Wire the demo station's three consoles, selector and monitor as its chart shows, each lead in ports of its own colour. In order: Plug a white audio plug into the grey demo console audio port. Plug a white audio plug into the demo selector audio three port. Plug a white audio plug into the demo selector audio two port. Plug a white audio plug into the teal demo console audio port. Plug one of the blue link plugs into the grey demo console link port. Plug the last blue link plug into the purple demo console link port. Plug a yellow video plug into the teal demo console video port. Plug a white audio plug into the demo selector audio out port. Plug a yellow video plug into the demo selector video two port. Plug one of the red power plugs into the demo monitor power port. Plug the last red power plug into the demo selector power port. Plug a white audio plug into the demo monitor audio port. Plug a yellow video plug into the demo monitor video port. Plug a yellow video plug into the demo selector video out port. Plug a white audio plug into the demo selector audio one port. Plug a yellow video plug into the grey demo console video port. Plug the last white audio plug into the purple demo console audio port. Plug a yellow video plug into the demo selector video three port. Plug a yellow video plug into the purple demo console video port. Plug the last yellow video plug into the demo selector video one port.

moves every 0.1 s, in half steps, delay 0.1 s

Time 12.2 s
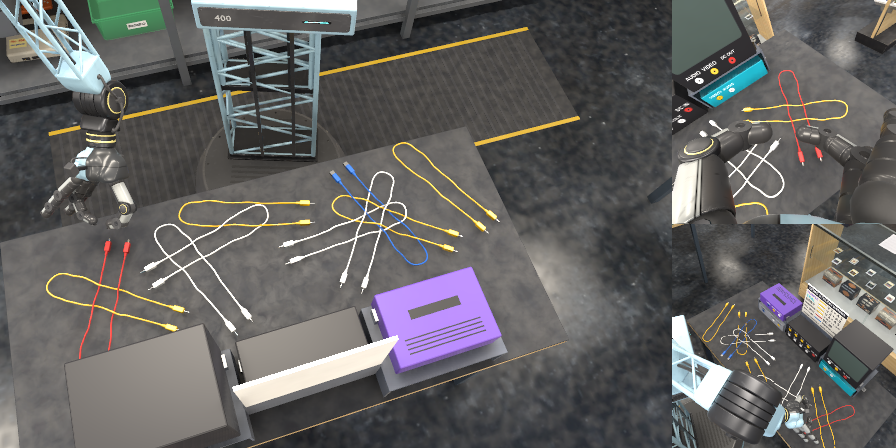C565 R393793379495564424407525528028t500473658i530625657m500525660r470619662e378637458

R569508483509488488500e530496457
R570508485509488488500e534496455
R574510487511488487500e536496454
R574510492511488487500e537496453
R575510493512488488500e537496455
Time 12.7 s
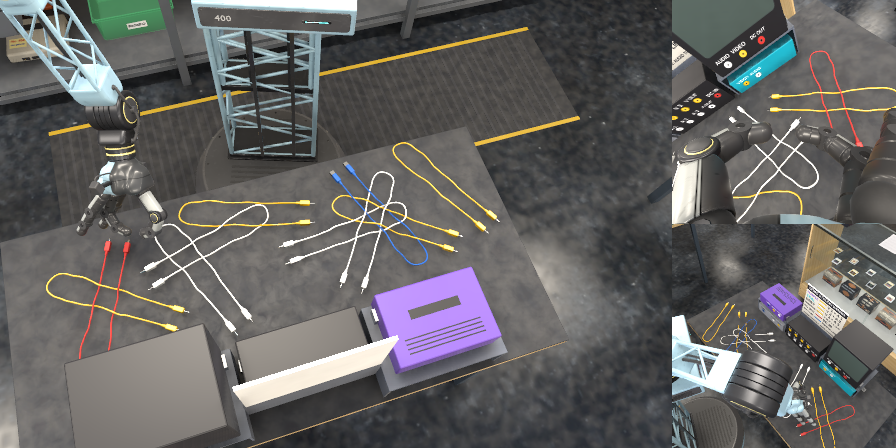C565 R412796375510570430408534521028t500473658i530625657m500525660r470619662e385635448

R575510498515488489500e538496457
R576510500515488489500e540496458
R575510502516488491500e543496459
R575510505517488493500e545496458
R574508508517488493500e546496459
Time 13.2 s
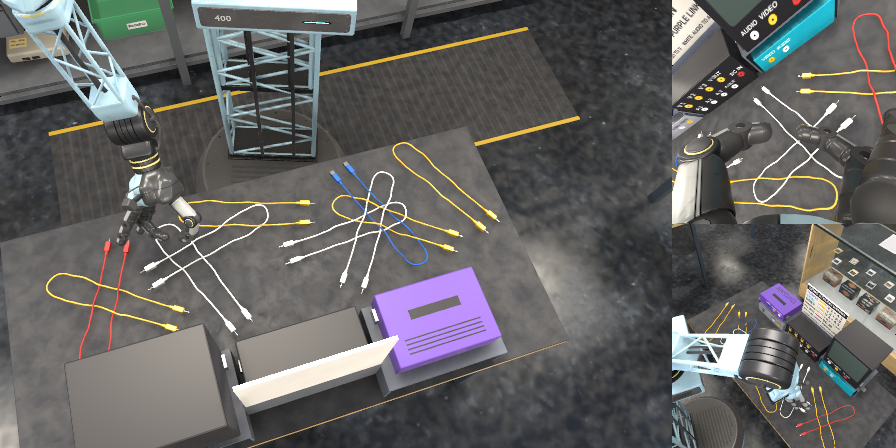C565 R432798374524577441410541516028t500473658i530625657m500525660r470619662e396633438

R573510510519488493500e547496461
R573512513520488495500e548498463
R571510514519490496500e548498463
R568510518518490499500e549498465
R567508519519490501500e550498466
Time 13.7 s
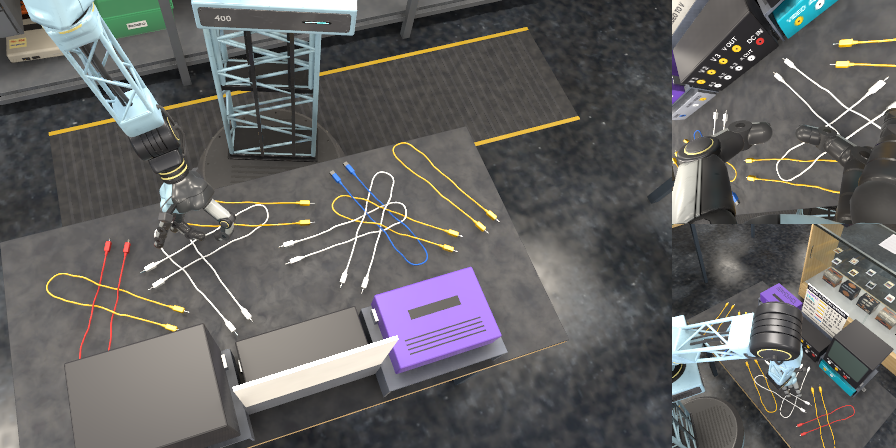C565 R452801377533584457411543515028t500473658i530625657m500525660r470619662e409630428

R563508521520490502500e551498468
R561508522518490503500e550498471
R558508524519492505500e551500472
R554508524518492508500e549500473
R551506524517492509500e549500476
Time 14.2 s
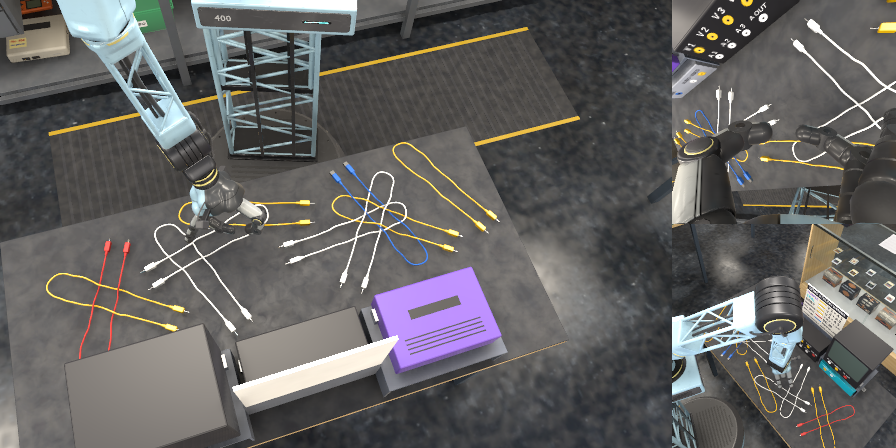C565 R468803382533591475408537515028t500473658i530625657m500525660r470619662e425627421

R549506525515492510500e548502479
R546506524514494513500e549502481
R544504523514494513500e547502482
R541504522513494514500e545502483
R540502521510494517500e542504485
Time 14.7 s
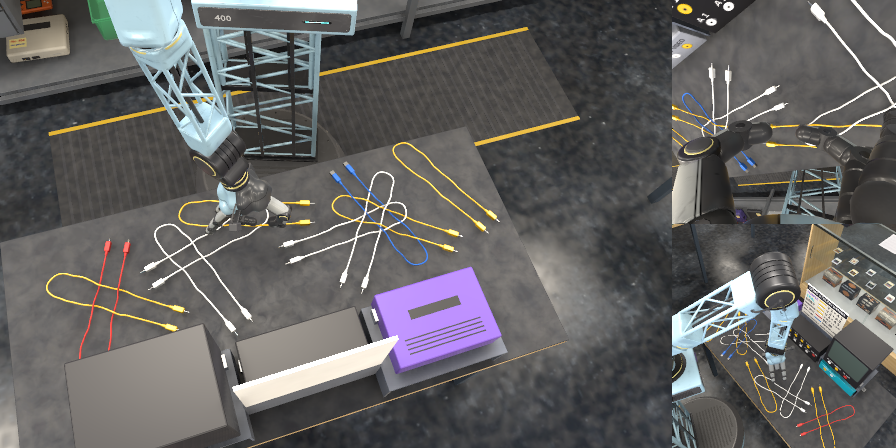C565 R479804387525596489404526513028t500473658i530625657m500525660r470619662e443624416

R538502522510496517500
R533500518506496518500
R532500516504496519500e545504490
R533498513502496520500e538506489
R529498511502498520500e536506490
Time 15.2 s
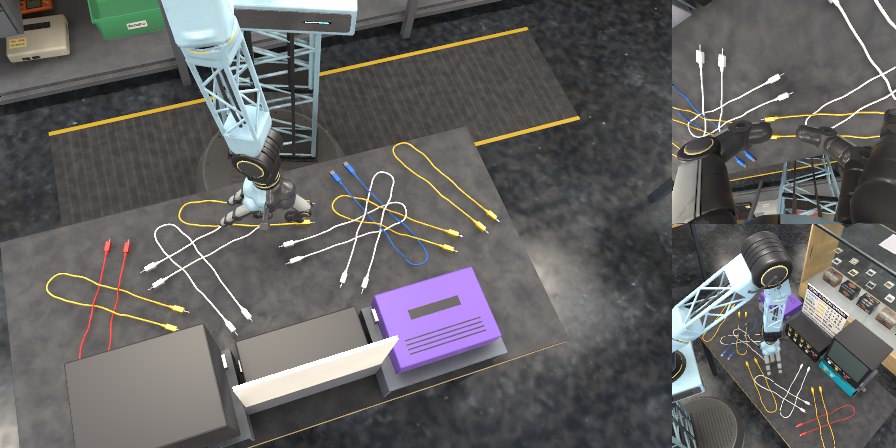C565 R489803391509600496401509511028t500473658i530625657m500525660r470619662e461621414

R527498510499498519500e543506491
R528498509497498518500e545508494
R528498509494500517500e548508495
R526498508494502517500e548510495
R525498506494502517500
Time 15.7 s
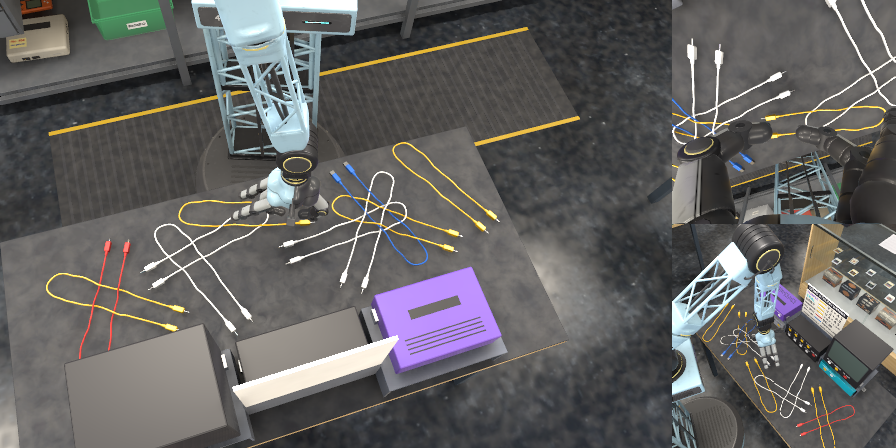C565 R495801392493600494401493510028t500473658i530625657m500525660r470619662e475620415

R526500508493502516500
R526502508492502514500
R524502509492502514500
R522504510490504515500
R522504510489504513500
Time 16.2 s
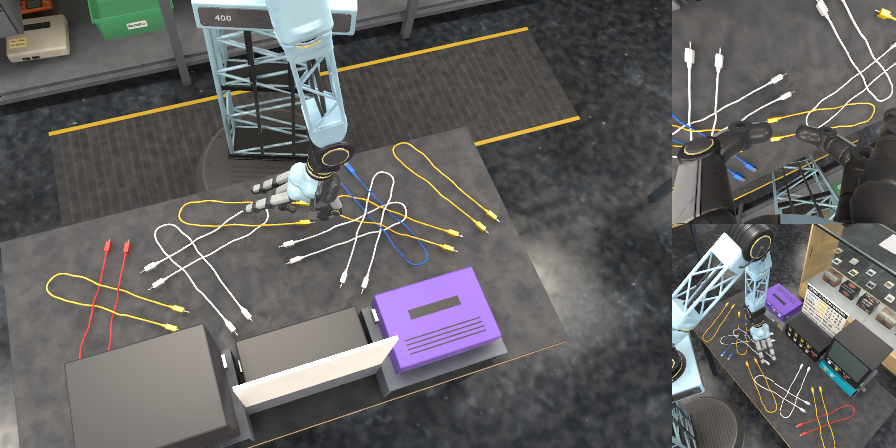C565 R502801393479597488403481513028t500473658i530625657m500525660r470619662e491621416

R522504510488504512500
R519504509488504512500
R518504508488504512500e553518504
R520502507487504510500e555516507
R523502507486504508500e553516508
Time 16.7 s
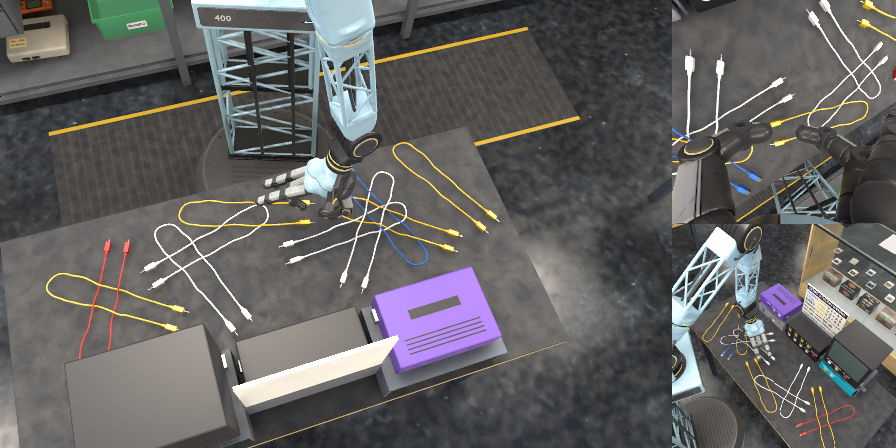C565 R507801394468593479406472520028t500473658i530625657m500525660r470619662e506623418

R523502507485502506500e550516510
R521500504485502506500e548516511
R522498506485502506500e548516511
R524498505485502506500e547516512
R524500505484502505500e545516513
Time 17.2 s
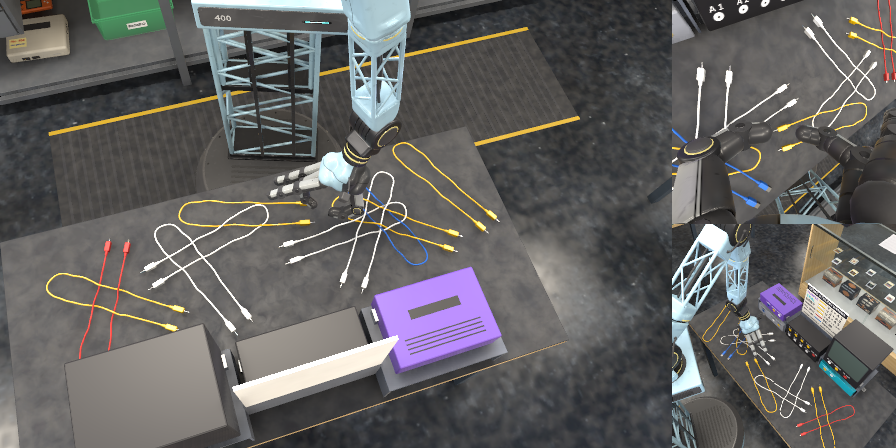C565 R514801395463587468408470526028t500473658i530625657m500525660r470619662e520626422

R524498505483500503500e544514516
R524496505485500502500e544512516
R525496504485500502500e541514515
R525496504485500502500e539514515
R525496504484500500500e535514517
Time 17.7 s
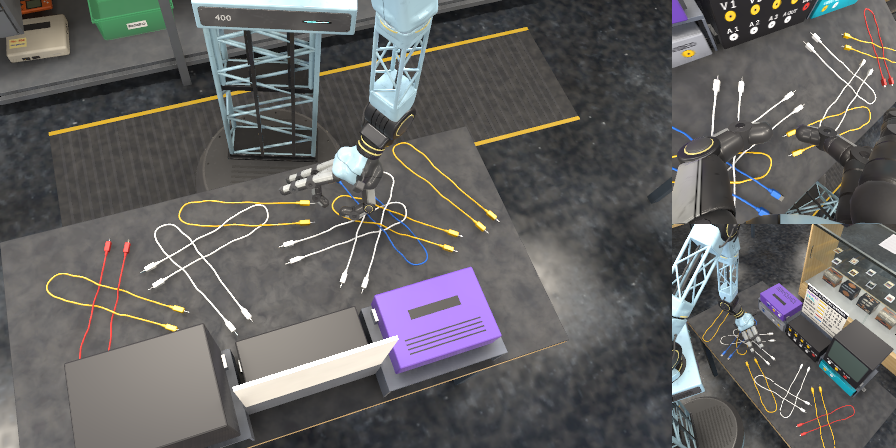C565 R520800395461581457409472530028t500473658i530625657m500525660r470619662e532628428

R525494504486498499500e533512518
R524496505486498499500e533512518
R524496505486498499500e532512516
R524496505487500498500e530512515
R524494505487500498500e528510516
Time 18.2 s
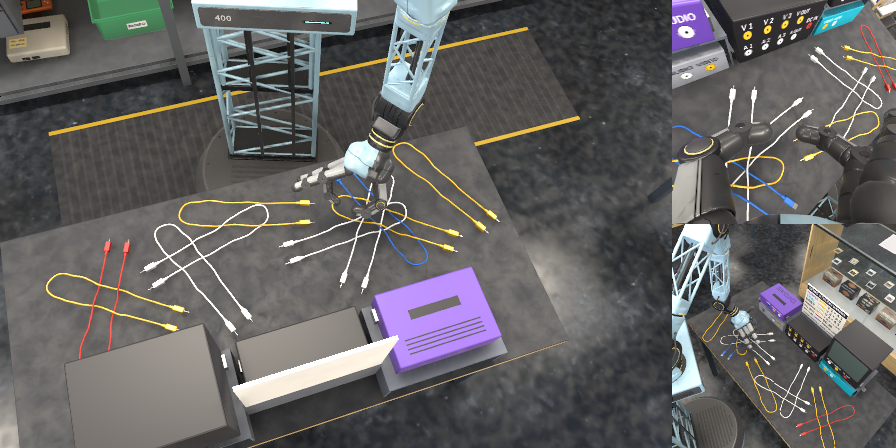C565 R527798395462575446408477533028t500473658i530625657m500525660r470619662e542630434

R524494505487498498500e525512515
R522496506487498498500e525512515
R521496504488498495500e522510515
R521496504489498497500e521510513
R519496505491498496500e518508510
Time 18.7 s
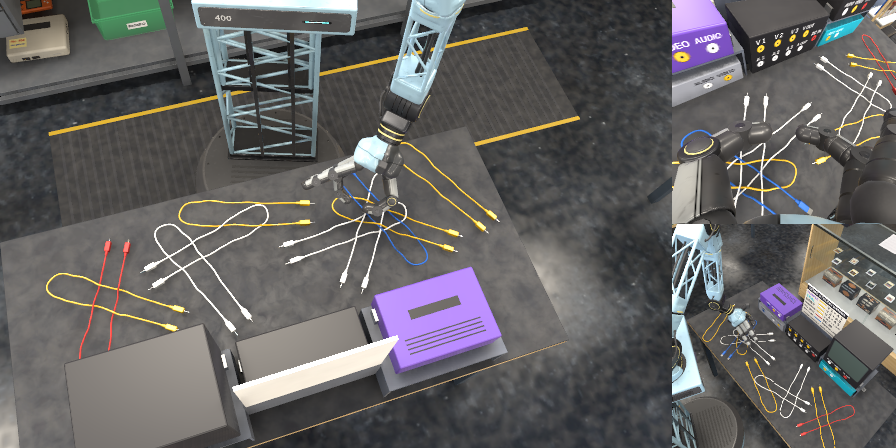C565 R534796395465570438407483534028t500473658i530625657m500525660r470619662e549632440

R519496505491498496500e516508512
R516494504491498496500e513506511
R515496505492498498500e514510508
R515496505494498497500e511506507
R515498505494498497500
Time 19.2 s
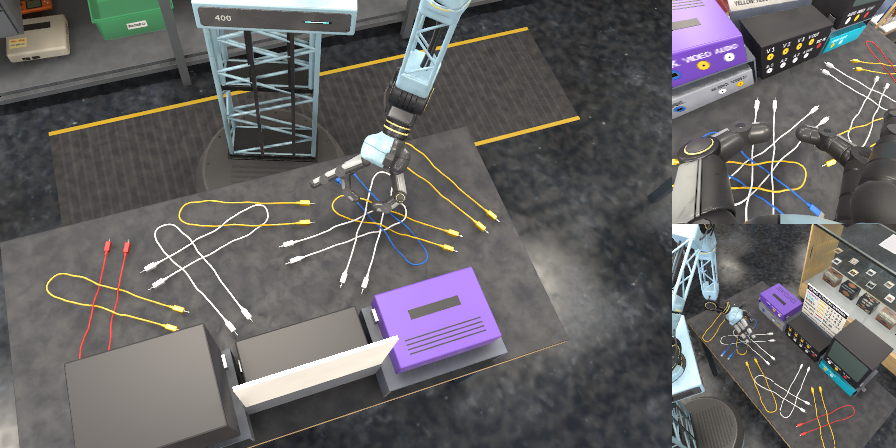C565 R538795396468566432406488533028t500473658i530625657m500525660r470619662e554633444

R513498506495498499500
R510498506495500499500
R509498504496500498500
R506500503496498498500
R505500504e506506503
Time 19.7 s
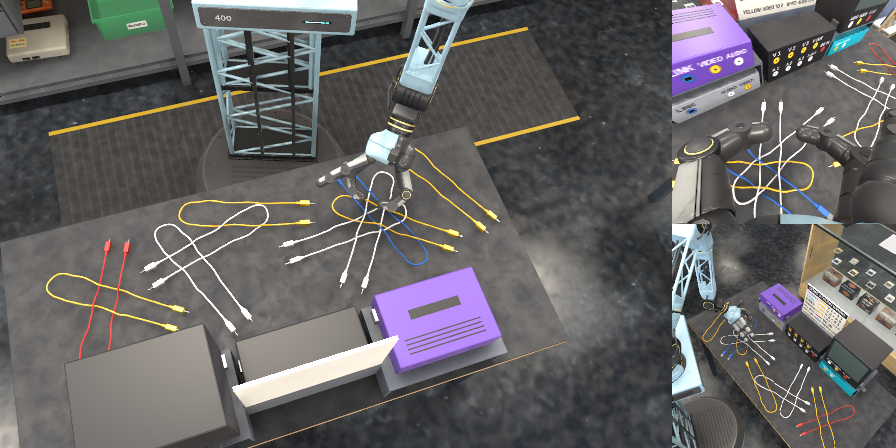C565 R542794396470564429406492533028t500473658i530625657m500525660r470619662e556634447

R502500503497500499500
R504500502
hold
hold
hold
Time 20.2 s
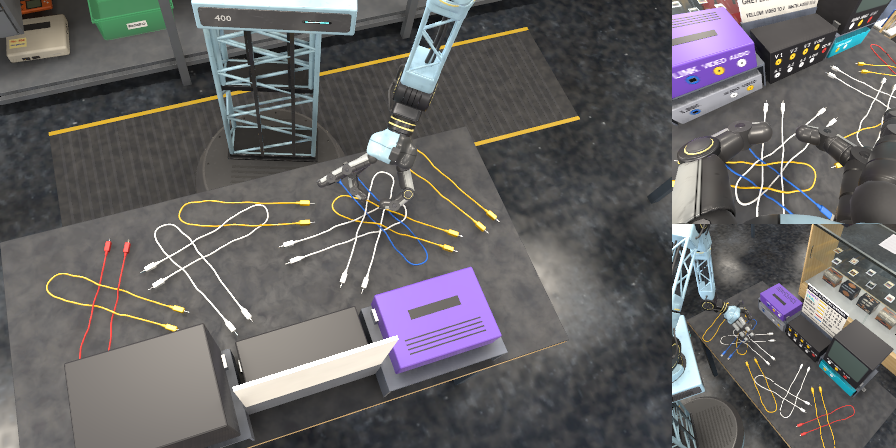C565 R543793396471563428406493532028t500473658i530625657m500525660r470619662e558634448

hold
R499500503
R498500504
R496500505
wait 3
R501516490
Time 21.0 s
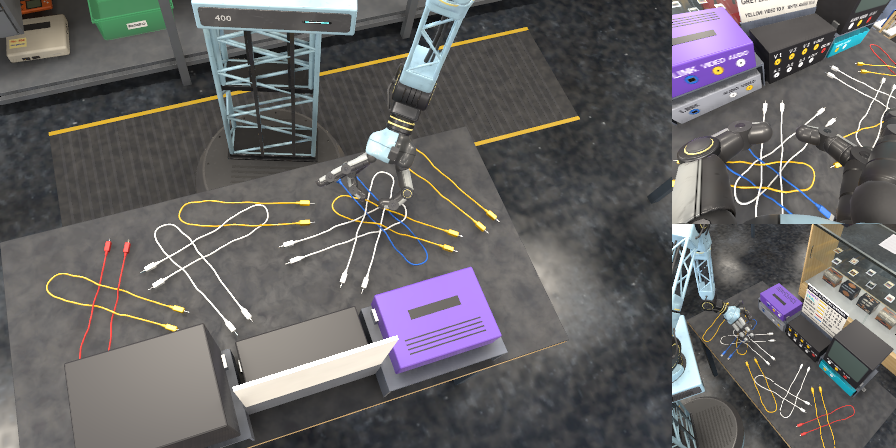C565 R542793396470563428406493532028t500473658i530625657m500525660r470619662e558634448

R503536477
R504560463501500502500
R508576451502500503500
R510594441501500506500
R512606433501498506500
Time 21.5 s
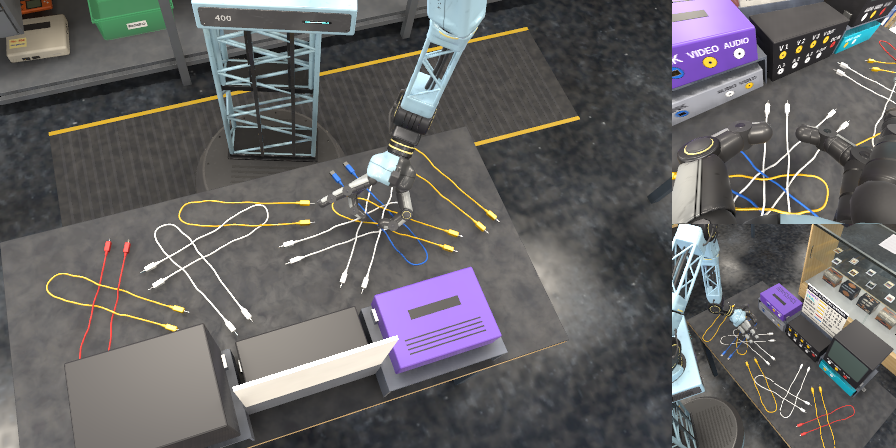C565 R543807387469563429406490533028t500473658i530625657m500525660r470619662e561646442

R511606436503498505500e515610454
R506594443503498505500
R501574458
R497556471
R496530486
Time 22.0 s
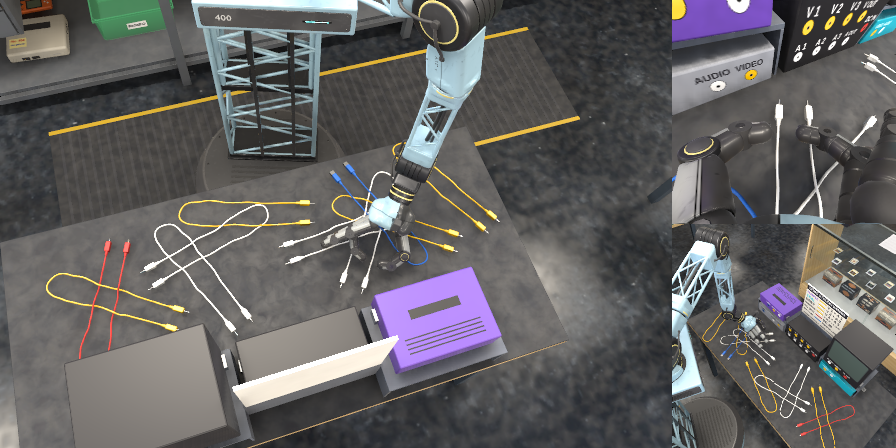C565 R545831371466562429407485532028t500473658i530625657m500525660r470619662e565672432

hold
R499500503500500500500
hold
hold
R491506484500498500500
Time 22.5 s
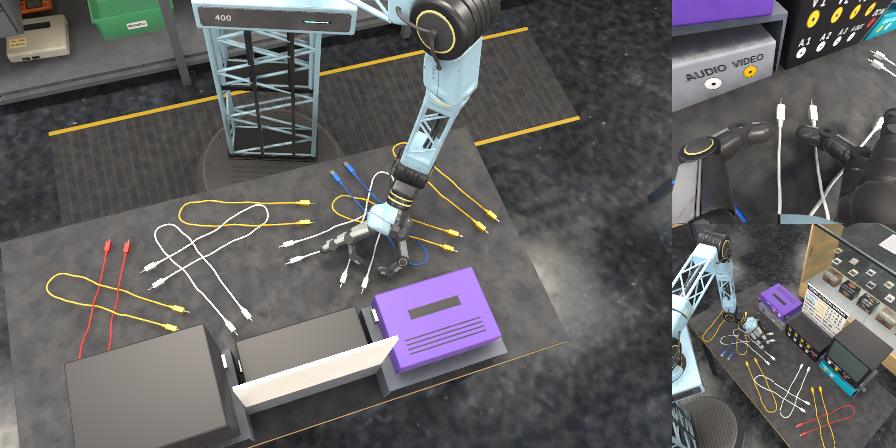C565 R545834370466562430406485532028t500473658i530625657m500525660r470619662e564675430

R485512470500496500500
R485520474500496500500
R492522486
R497516499
hold
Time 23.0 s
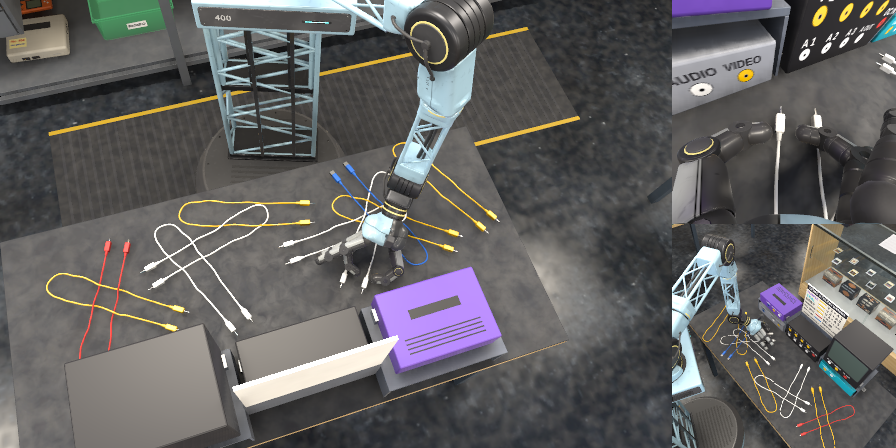C565 R542838365467562429406484530028t500473658i530625657m500525660r470619662e563679427

hold
hold
R499500494t500503500m500497500
R497502488499502498500t500505500m500495500
R497508490m500495500
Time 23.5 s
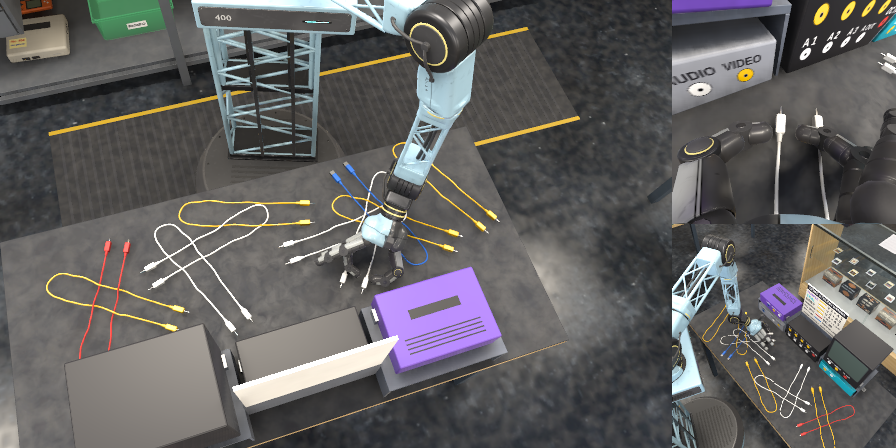C565 R542838364467562429406485530026t500474658i530625657m500524660r470619662e563680427

R499514498t500504500m500495500
R499518503t500503500m500495500
R498522504t500503500m500495500
Rm500495500
Rt500503501m500495500
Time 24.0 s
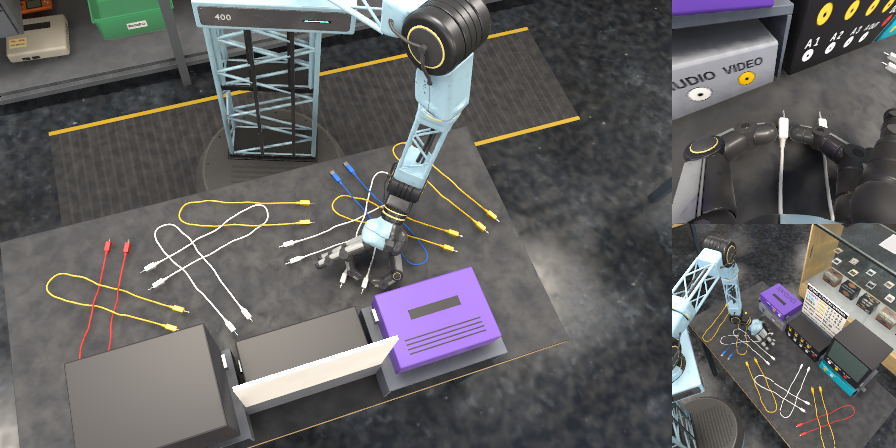C565 R542839362468562429406486531013t500480657i530625657m500516660r470622659e562681426

R494520506501500502500t500503501m500495500
Rt500502500i500499501m500494497
Rt500509495i500494505m500482488r500499501
Rt500517490i500493506m500472479r500495504
Rt500520488i500493506m500470476r500491507
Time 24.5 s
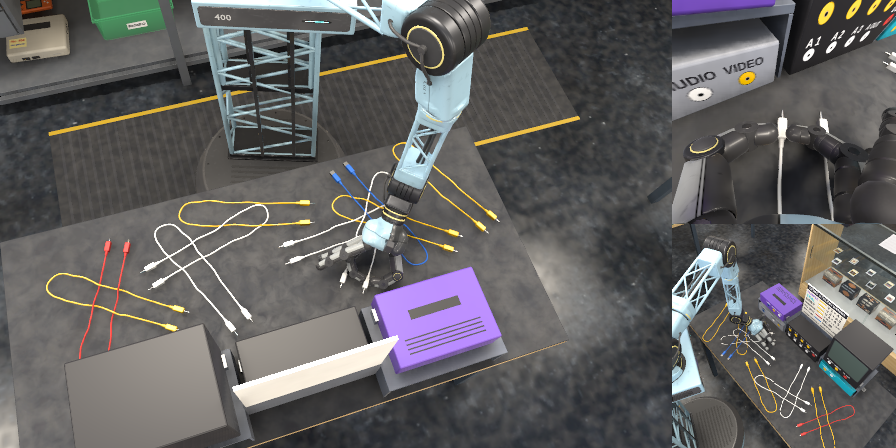C565 R543839362468563429406486530007t500481656i530622659m500512659r470623659e562681425

Rt500521488i500492506m500469477r500489509
R494512506i500492506r500488509
R496502505i500492506r500489509
R498488504i500492505r500489508e502496503
R500474500i500492505
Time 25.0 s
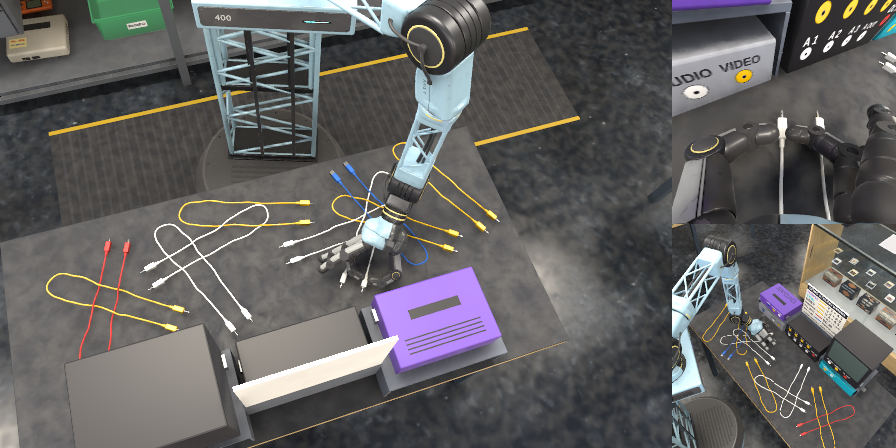C565 R542838363466563430406483531006t500482656i530611668m500512659r470615665e561680425

R500464500i500492505m500468476
R498464501t500519489i500492505m500470478r500501499
R498476501t500516491i500491504m500474482r500502499
Rt500513493i500492504m500478486r500501500
Rt500509495m500483490
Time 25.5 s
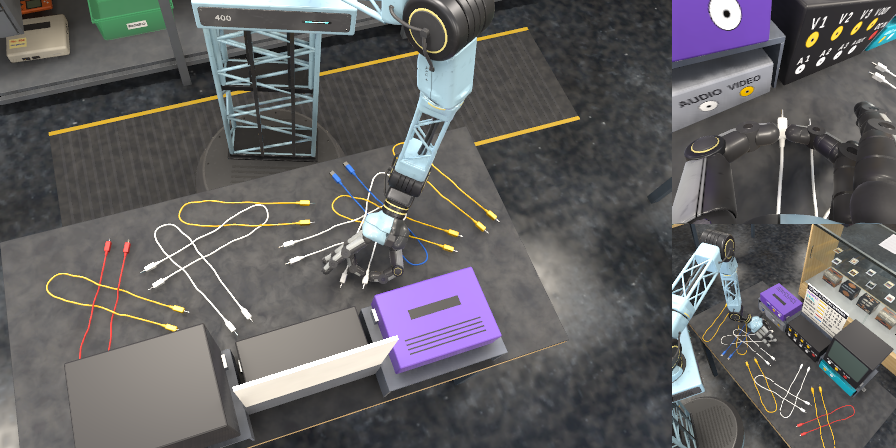C565 R542831363467562429406485530006t500482657i530598675m500512659r470603673e561673427

Rt500509496i500495502m500484491r500502499
Ri500498500r500501499
hold
R502500503
R508492507r500498501
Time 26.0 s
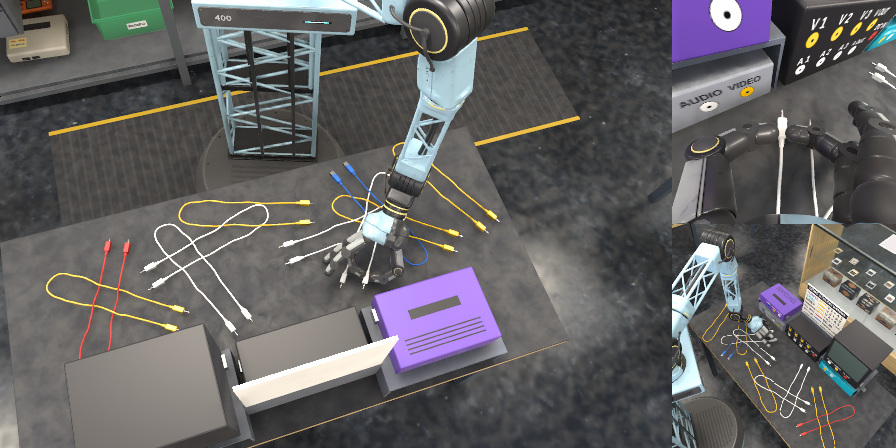C565 R542831363467562429406485530007t500482657i530593677m500512660r470604672e561673427

R517484513500496500500
R533486525500480500500
R546496536500462500500e522500526
R549512536501452502500t500510495i500501500m500483489r500498501e529514529
R545524529499446503500t500513493m500479486e519530512
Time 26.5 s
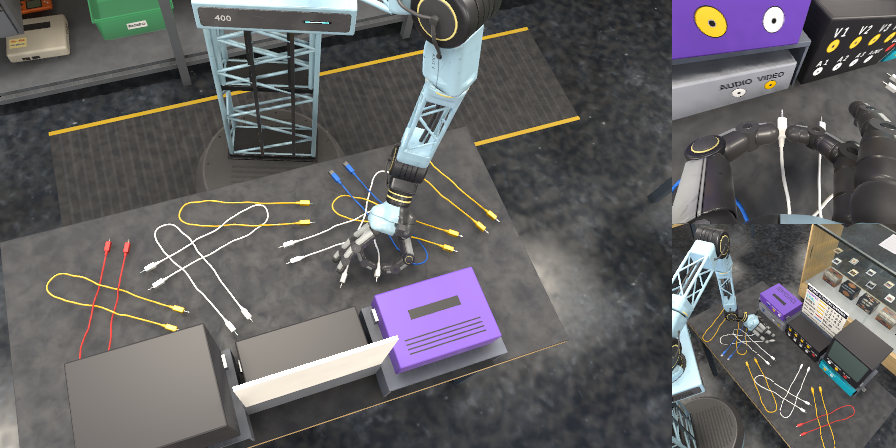C565 R551829368481562424402485512007t500482657i530594676m500512660r470602673e564670431

R535528505500448500500t500515491m500476483e500534488
R526526478500456500500t500517490m500473480r500499500e484530468
R517518465500472500500t500519488m500470477r500499500e476522463
R510512466499486498500t500520487m500468475r500498501e481516472
R506506478501494497500r500495502
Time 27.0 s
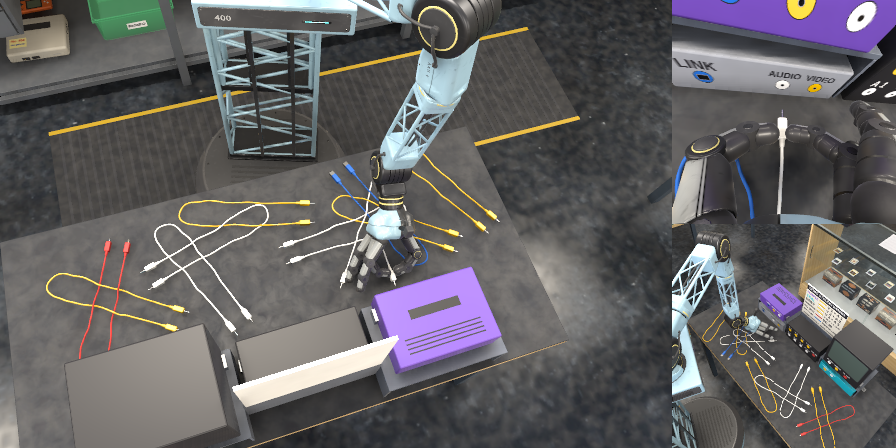C565 R559834365507563422404482477006t500482657i530594676m500512660r470603672e565676431

Rr500494503
R499500498t500518489i500499500m500470478r500496502
Rt500515491i500495502m500475482r500493503
Rt500512493i500493503m500479486r500492503
Rt500509495i500495502m500484490r500495502
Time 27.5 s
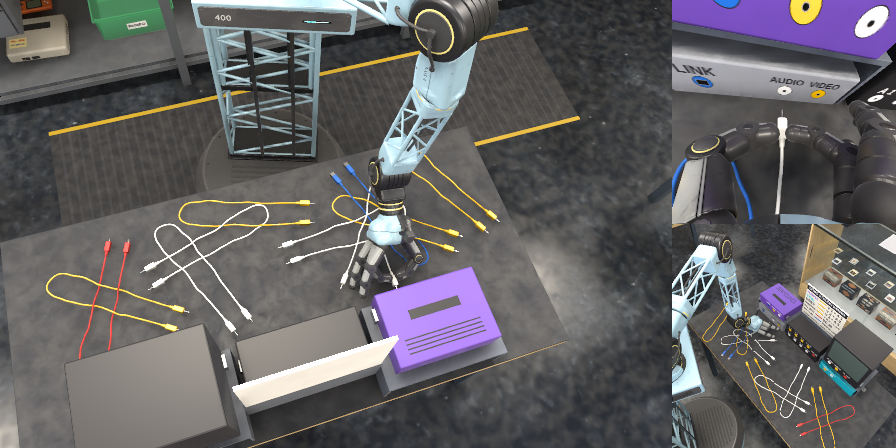C565 R560835363509563423405483475006t500482657i530592677m500512660r470594677e564676429

R498500501i500513494r500513493
Ri500521489r500521489
Ri500521489r500521488
Ri500520487r500520487
Ri500518487r500516488
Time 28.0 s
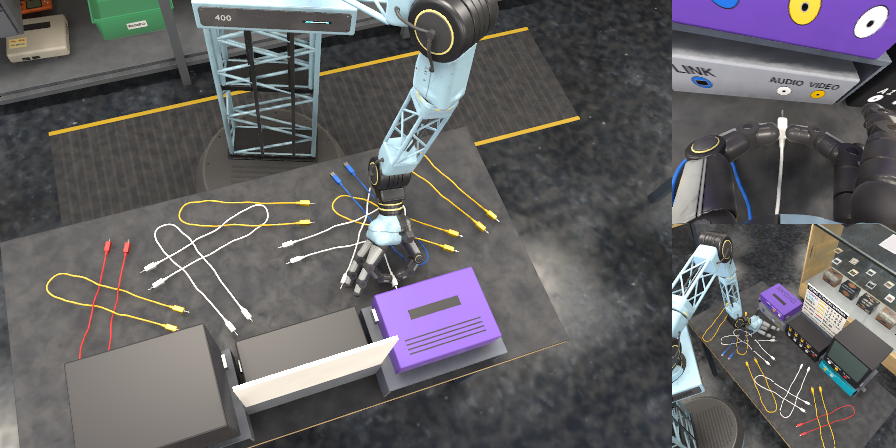C565 R560835363509563423405484475006t500482657i530609669m500512660r470611667e564676429

Ri500515488r500512490
hold
hold
hold
hold
R503492485497498499500
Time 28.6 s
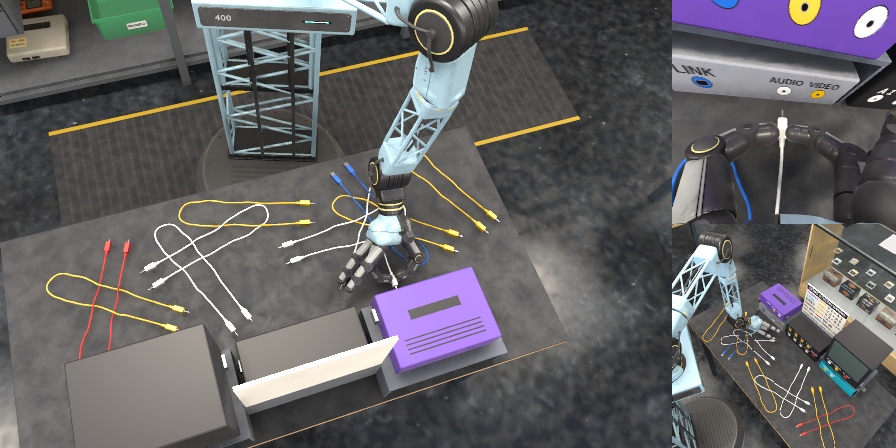C565 R560835363509563423405484475006t500482657i530626655m500512660r470626656e564676429

R506486471497496499500
R505490474
R504498486
R505500493
R503502494
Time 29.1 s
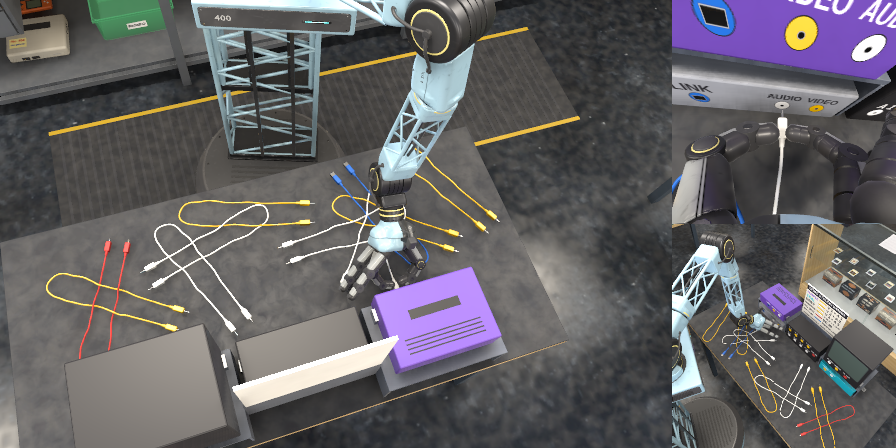C565 R561833358511562422405483473006t500482657i530627655m500512660r470626656e562675427

R500504493
R501506495
R503502494
R502500492
R503498489
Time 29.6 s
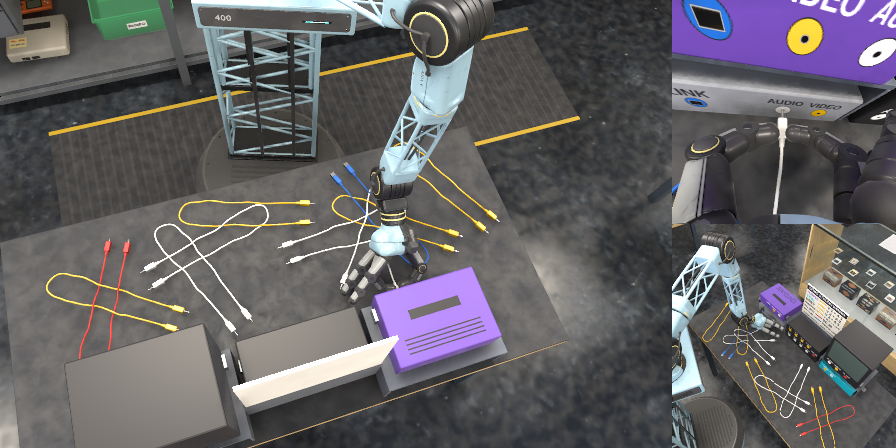C565 R562833355511562422405483474006t500482657i530627655m500512660r470626656e562676427

R503500489
R504500491
hold
hold
hold
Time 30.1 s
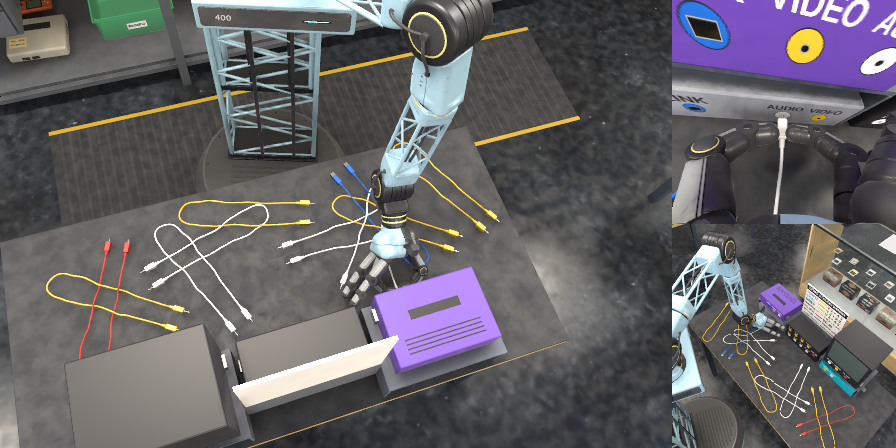C565 R562833354511562422405483473007t500482657i530627655m500512659r470626656e561676426

hold
R501502495
R502502492
R505504488
R504504484
R506502483
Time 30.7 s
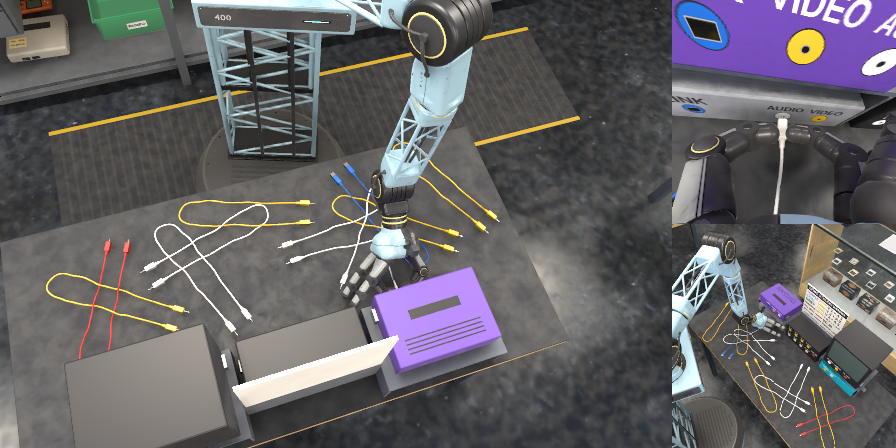C565 R562833353511562422405483473007t500482656i530627655m500512659r470626656e561676426

R506500483
hold
hold
R502500496
R498500501e503510501
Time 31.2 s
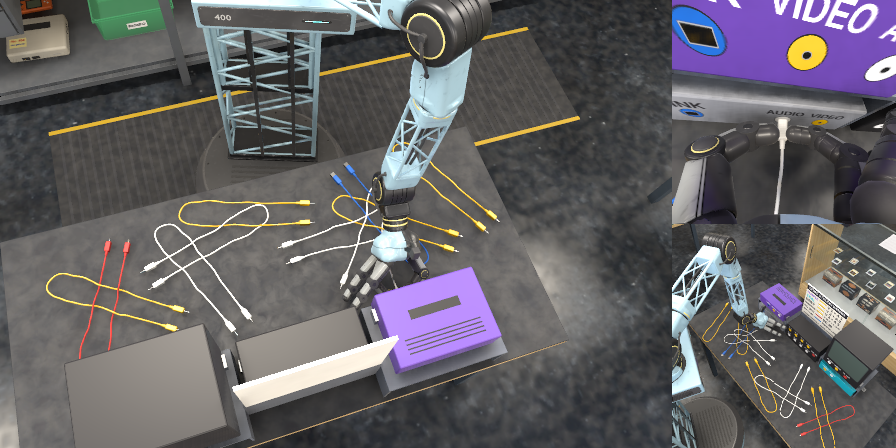C565 R563833352511562422405483473007t500482656i530627655m500512659r470626656e561676426

R498500504e503508501
R499498505e498506497
R499498505
hold
hold
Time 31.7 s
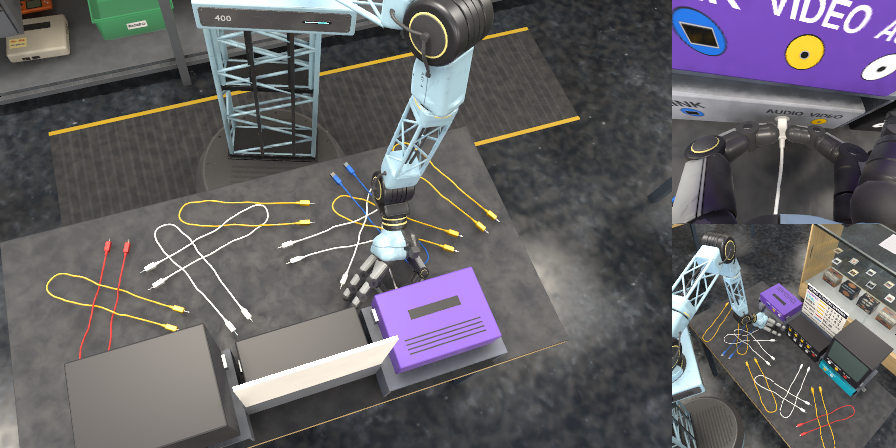C565 R562833352511562422405484473007t500482657i530627655m500512659r470626656e562676426

hold
R499500505499500498500t500507496m500488493
Rt500502499m500495498
Rt500499500m500499500
Rm500501500
Rt500499499
R499498505m500501499
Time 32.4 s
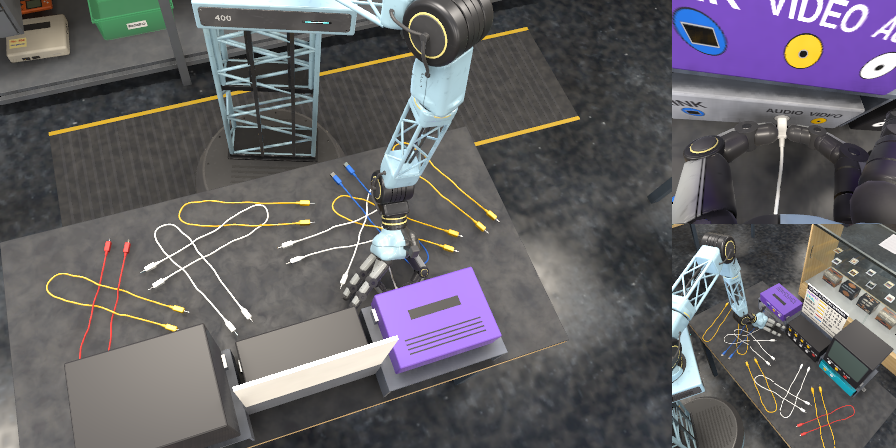C565 R562833353511562422405484474010t500480657i530627655m500513660r470626656e561676426

R497490515t500497500m500502499
R495478526498502501500t500493501i500499501m500509499
R485470539498514501500t500492501m500510500r500499501
R472468547500526500500t500495501
R448480546502542499500i500499501
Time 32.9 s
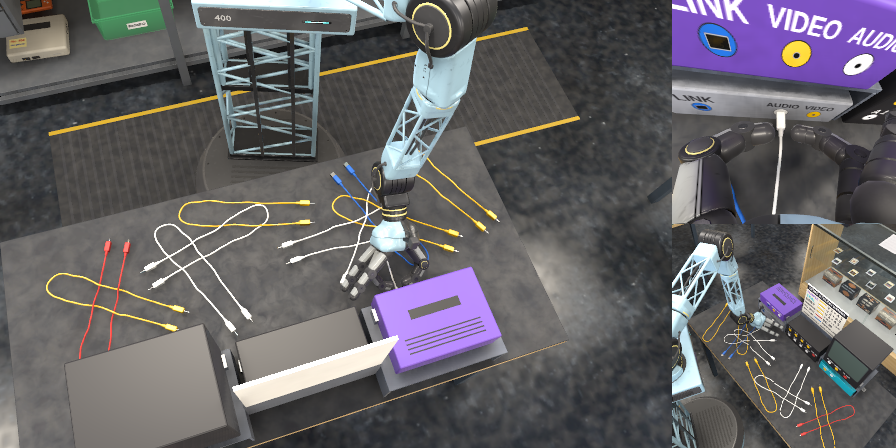C565 R561829358508561421404484477022t500475657i530626656m500520659r470626656e563672429

R425494542500554500500e518498522
R414502539501562502500e514504515
R414504539501562502500e503506501
R420506533500554500500e493508488
R426514525500544500500e487514478
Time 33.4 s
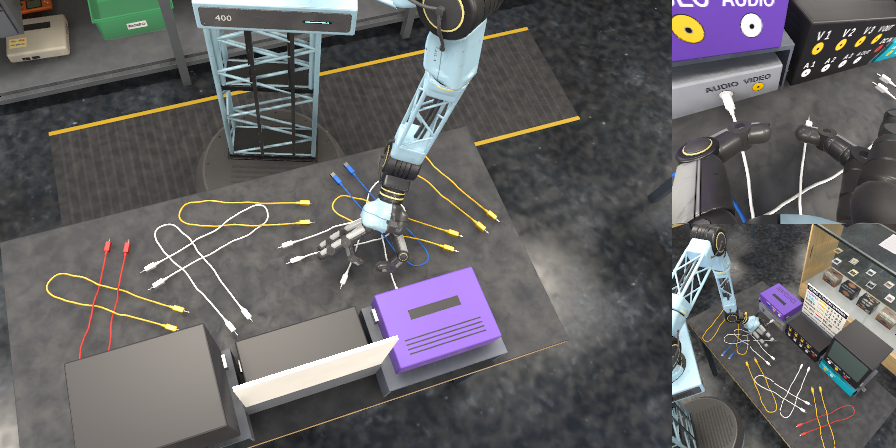C565 R541826369473562426404485523028t500473658i530625657m500524660r470625656e566668434

R449526509501530502500e487528473
R471534494501516502500e488536472
R486526492e493530481
hold
hold
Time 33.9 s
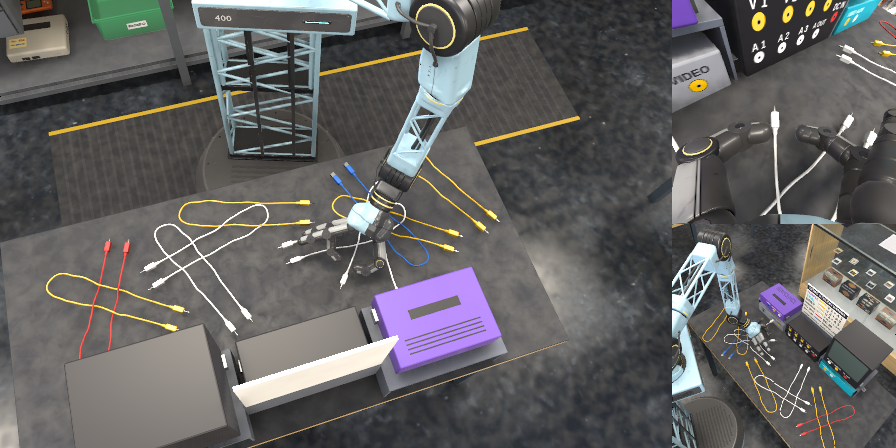C565 R529832371457562435412485544028t500473658i530625657m500524660r470625656e564674430

hold
R496516481500490500500t500504500m500499500
R493530465500480500500t500507500m500495500
R494532474
R497524490m500495500
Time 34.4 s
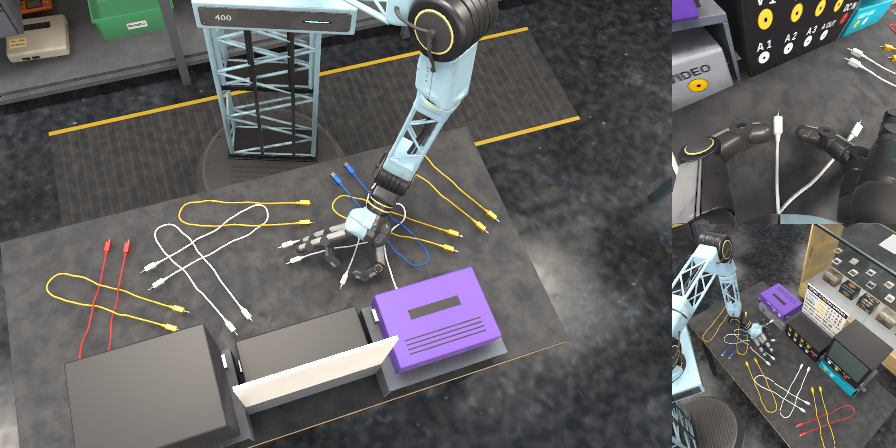C565 R529835367461562432409485538024t500476658i530625657m500523660r470625656e564677428

R498518501499498498500t500503500m500495500
R499514503m500495500
Rt500503500m500495500
Rt500503500m500495500
R498506504501500502500t500503500m500495500
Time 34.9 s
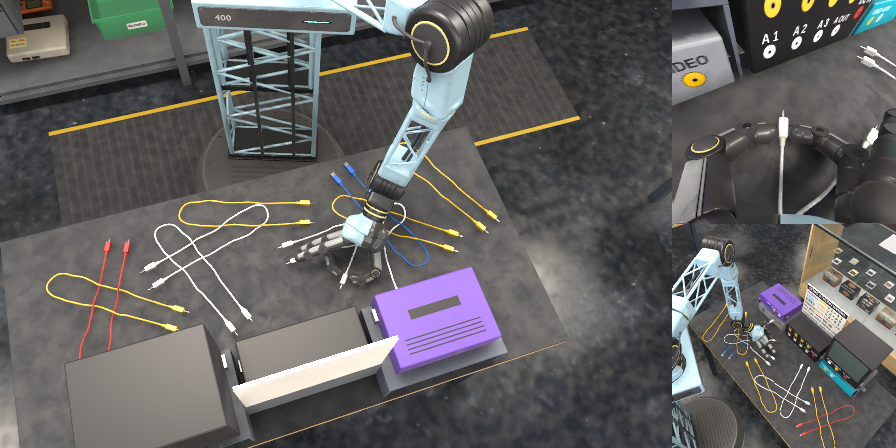C565 R529839365463562431408486536012t500481658i530625657m500516660r470625656e563681427

Rt500502498i500499501m500494497r500499501
Rt500510494i500496504m500482489r500494505
Rt500518489i500493506m500472479r500493506
Rt500520487i500492507m500470477r500493506
Rt500521487i500492506m500469477r500492506
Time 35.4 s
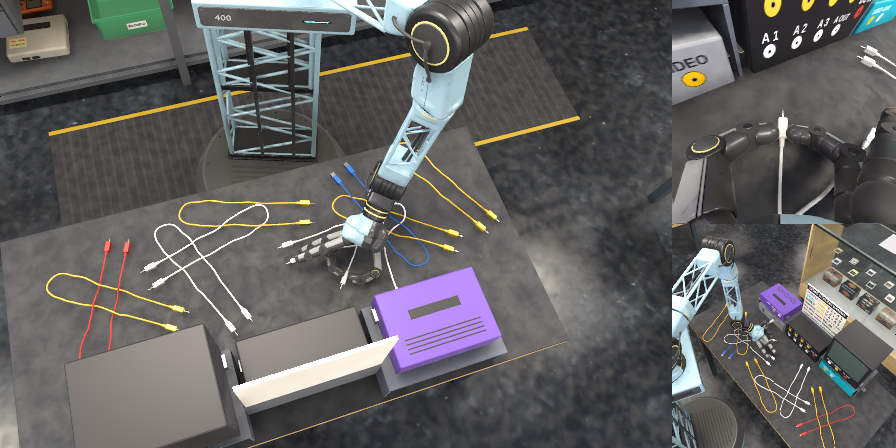C565 R529839365463562431408486536007t500482657i530622660m500512659r470623659e563681427

R498498501t500521487i500492506r500492506
R498488501i500492506
R498476501i500492505r500492506
R499466503t500519488i500492505m500470479r500492505
R499462503t500516490i500494504m500474483r500492505
